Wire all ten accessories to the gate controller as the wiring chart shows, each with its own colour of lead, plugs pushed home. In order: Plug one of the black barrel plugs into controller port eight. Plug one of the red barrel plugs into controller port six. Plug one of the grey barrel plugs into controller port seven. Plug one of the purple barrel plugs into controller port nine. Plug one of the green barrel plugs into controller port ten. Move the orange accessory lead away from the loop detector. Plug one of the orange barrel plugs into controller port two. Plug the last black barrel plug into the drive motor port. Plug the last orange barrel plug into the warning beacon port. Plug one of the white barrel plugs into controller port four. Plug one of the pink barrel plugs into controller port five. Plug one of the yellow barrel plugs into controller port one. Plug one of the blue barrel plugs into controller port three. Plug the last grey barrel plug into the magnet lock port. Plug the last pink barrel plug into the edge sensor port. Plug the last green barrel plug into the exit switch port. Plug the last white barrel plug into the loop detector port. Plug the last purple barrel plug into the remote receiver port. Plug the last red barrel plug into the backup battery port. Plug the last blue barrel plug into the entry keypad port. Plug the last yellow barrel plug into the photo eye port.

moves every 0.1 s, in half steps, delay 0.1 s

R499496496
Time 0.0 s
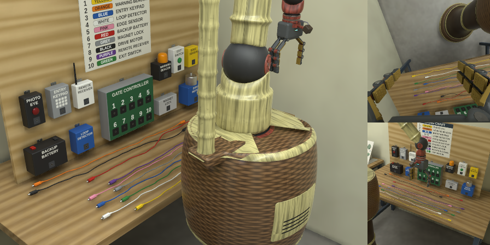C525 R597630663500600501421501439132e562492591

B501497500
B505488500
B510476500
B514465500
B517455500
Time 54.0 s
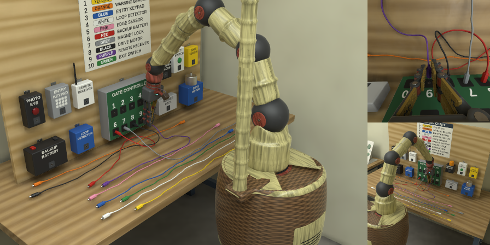C525 R459713721486598512435500424012e523575655

hold
hold
hold
R502498500
hold
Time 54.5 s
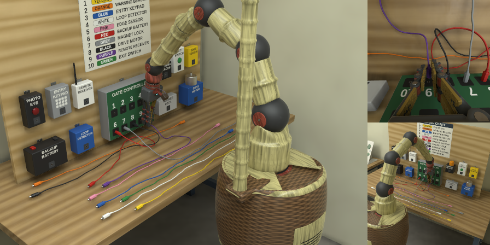C525 R458713722485598512436500423012e523575655

R504498501
hold
hold
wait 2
R500496502
R497496507
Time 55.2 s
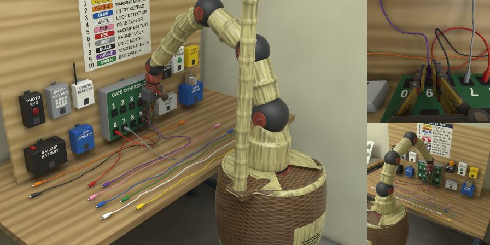C525 R458713722485598512436500423012e523575655

R495496509
R495496507
R495494505
R495494505
R495494507
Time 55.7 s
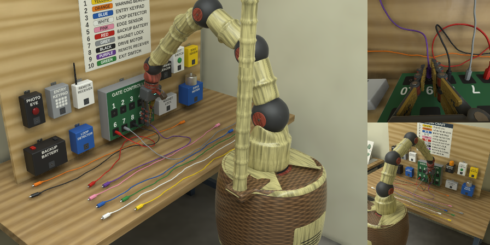C525 R457713724486598512436500423012e522576656

R493492509
R492492511
R490492512
R488492514
R486492514
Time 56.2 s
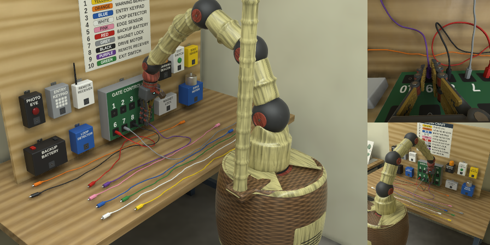C525 R456713724487598511436500423012e521578658

hold
R495494507
R499494504
R500496502
R504496499
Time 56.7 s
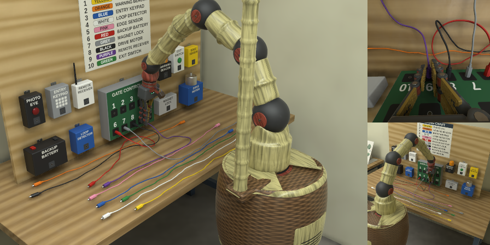C525 R455713725486598511436500423012e520578658

R506496497
R508496497
hold
hold
R504496499
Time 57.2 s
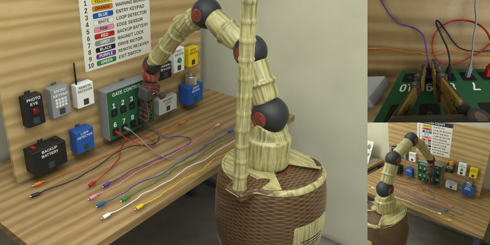C525 R455713725485598512436500423012e521577657

hold
hold
hold
R502496500
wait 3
R504496499500500500511
hold
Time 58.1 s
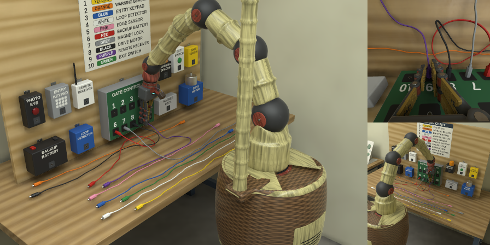C525 R455713725486598512436500423012e521577657

hold
hold
hold
R502498500
R505494495
R517480481500496500500
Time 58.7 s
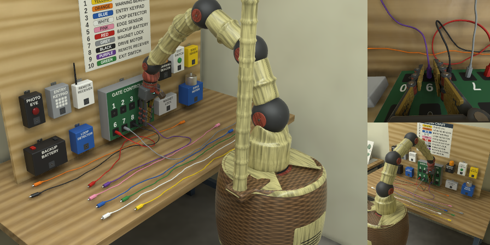C525 R455713725486598512436500423024e521577657

R530464463500492502500
R535456442500482502500
R530460424500472500500
R518472412500468498500
R507482408498466498500
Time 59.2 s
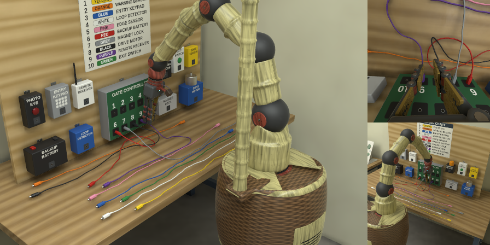C525 R462705713483598511446500416023e528568648

R497490407498464498500
R493494408498464498500
R491496406498464498500
R489498407498464498500
R489498407498464498500
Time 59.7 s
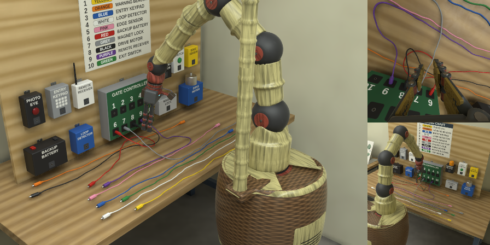C525 R460703687482598505476501403023e531562636

R489498407498464498500
R489498407498464498500
R489498407498464500500
R489498407498464500500
R489498407500464498520
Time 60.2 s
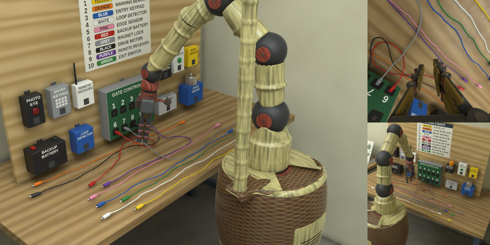C525 R456703662483599500510501401024e531559626

R489498407500464498500
R487498407498464500500
R489496407498464500500
R489496407498464498500
R489498407498464498500
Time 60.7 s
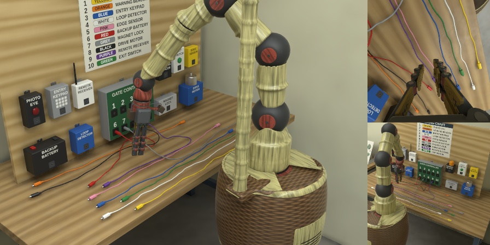C525 R452703637485599495543502410027e530558616

R489500407498464500500
R488500405498466500500
R489502407498468500500
R490508414500476500500
R490514429498484500500
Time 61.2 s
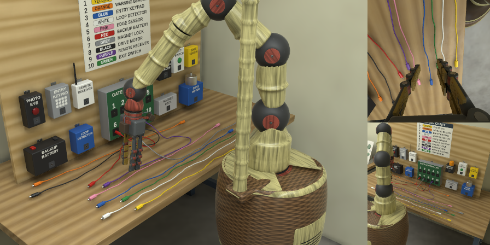C525 R448704611489599491569502428044e527559608

R492522451498492500500
R498524474
R500514490498500500500
hold
hold
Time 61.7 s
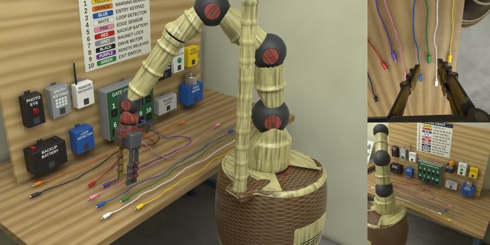C525 R446710599490599491575501433043e522562603

hold
R504520499500498500476
R506544501
R507560503500498500500
R505558503500498502500
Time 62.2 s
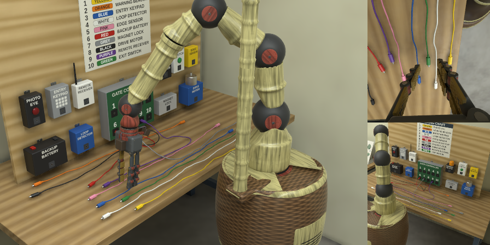C525 R447715600491599490575501434043e519564604

R506552501
R504542499
R504528499
R502516500
R502506500
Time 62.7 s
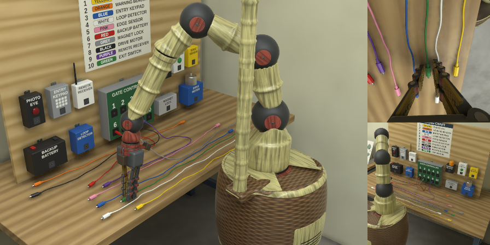C525 R447729600490599490576501435020e511572604

hold
hold
R502500500500500500481
hold
hold
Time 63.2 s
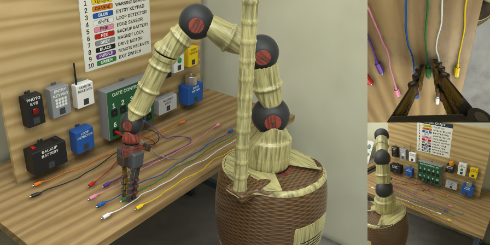C525 R447729600490599490576501435020e510572604

hold
hold
R502500502
hold
hold
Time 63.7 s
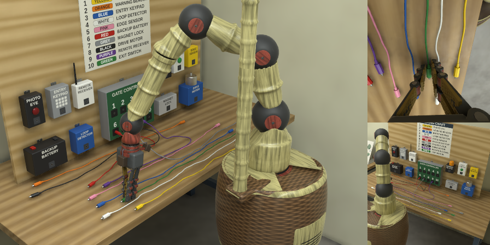C525 R447729600490599490576501435013e510573604

R503484504
R503458508500502502500
R505428517500510502500
R511410531500518500500
R516408546500522500500
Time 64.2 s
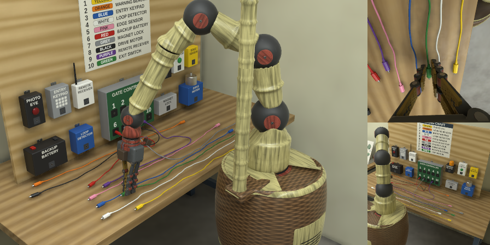C525 R447722602489599491574502432013e516567605

R517412556500528498500
R519418564500532498500
R522422569500532500500
R526428575500532500500
R531434578500532498500
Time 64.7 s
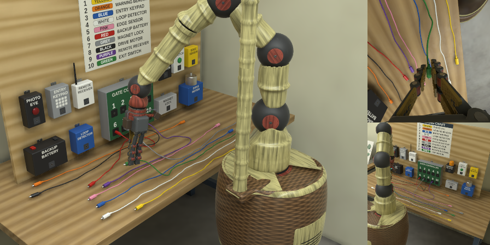C525 R452699617486599492554501416013e534556609

R534442584502532498500
R537450587502532500500
R541460589502532500500
R544468592502534500500
R542476596502534500500
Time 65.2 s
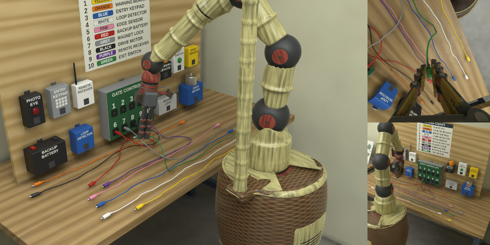C525 R461685640483599496527501404013e548550612

R542486596500532498500
R540496597500532498500
R539504599502532500500
R535510600504532499500
R529518601502532500500
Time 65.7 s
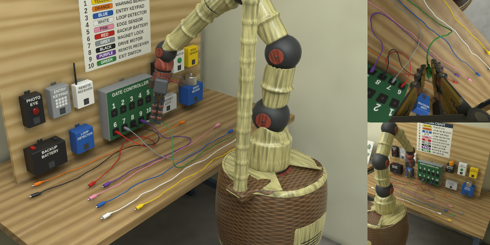C525 R472682666483598500497500400013e551550618

R522526600502534500500
R516532599502534502500
R510536598502532502500
R504540597502532500500
R497544594502532500500
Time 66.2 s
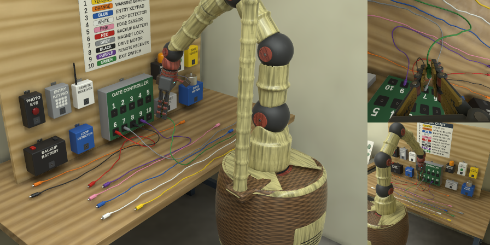C525 R477690693483598506467500405013e545555631

R493546592502532502500
R489548591504532501500
R484550588504530501500
R479548581502524502500
R475544569502516502500
